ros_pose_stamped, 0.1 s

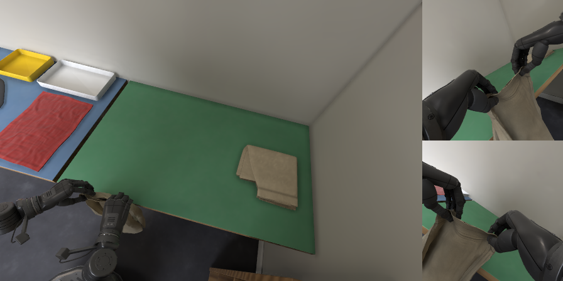R 557 -96 141, 45 33 -83, 77 33 55, 0, tips 16 43 122, 21 57 125, 3 54 125, -12 51 122, -27 53 109. L 534 16 128, 47 -43 -77, -80 17 -58, 0, tips 15 -39 124, 20 -55 126, 4 -54 125, -12 -48 122, -28 -49 109. Base. Camera 499 -410 885, 52 15 -84, 44 -89 11
right_pose: {position: {x: 0.5569, y: -0.0964, z: 0.1409}, orientation: {x: 0.514, y: 0.807, z: 0.271, w: 0.106}}
right_gripper: {position: 0.0000}
right_thumb: {thumb_x: 0.0161, thumb_y: 0.0430, thumb_z: 0.1224}
right_index: {index_x: 0.0206, index_y: 0.0571, index_z: 0.1249}
right_middle: {middle_x: 0.0034, middle_y: 0.0539, middle_z: 0.1247}
right_ring: {ring_x: -0.0123, ring_y: 0.0507, ring_z: 0.1217}
right_little: {little_x: -0.0271, little_y: 0.0532, little_z: 0.1093}
left_pose: {position: {x: 0.5338, y: 0.0157, z: 0.1279}, orientation: {x: -0.553, y: 0.762, z: -0.330, w: 0.068}}
left_gripper: {position: 0.0005}
left_thumb: {thumb_x: 0.0148, thumb_y: -0.0386, thumb_z: 0.1240}
left_index: {index_x: 0.0204, index_y: -0.0546, index_z: 0.1261}
left_middle: {middle_x: 0.0039, middle_y: -0.0535, middle_z: 0.1248}
left_ring: {ring_x: -0.0123, ring_y: -0.0479, ring_z: 0.1220}
left_little: {little_x: -0.0277, little_y: -0.0493, little_z: 0.1095}
base: {forward: 0.0000, left: 0.0000, turn_left: 0.000}

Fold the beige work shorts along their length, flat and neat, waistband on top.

right_pose: {position: {x: 0.5660, y: -0.0947, z: 0.1204}, orientation: {x: 0.526, y: 0.803, z: 0.270, w: 0.076}}
right_thumb: {thumb_x: 0.0179, thumb_y: 0.0598, thumb_z: 0.1148}
right_index: {index_x: 0.0198, index_y: 0.0466, index_z: 0.1206}
right_middle: {middle_x: 0.0044, middle_y: 0.0491, middle_z: 0.1227}
right_little: {little_x: -0.0270, little_y: 0.0532, little_z: 0.1093}
left_pose: {position: {x: 0.5454, y: 0.0187, z: 0.1120}, orientation: {x: -0.561, y: 0.769, z: -0.301, w: 0.056}}
left_gripper: {position: 0.0000}
left_thumb: {thumb_x: 0.0179, thumb_y: -0.0604, thumb_z: 0.1149}
left_index: {index_x: 0.0204, index_y: -0.0395, index_z: 0.1200}
left_middle: {middle_x: 0.0040, middle_y: -0.0487, middle_z: 0.1226}
